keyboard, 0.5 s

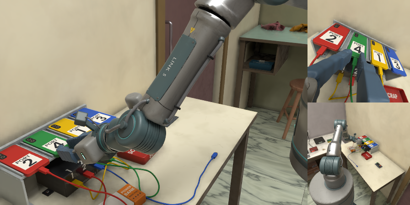R -209 406 638, -73 45 52, 51 -15 85, 19. Camera 526, 0 41 91, 100 1 0

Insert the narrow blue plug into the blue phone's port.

> d71 r30 w18 e9
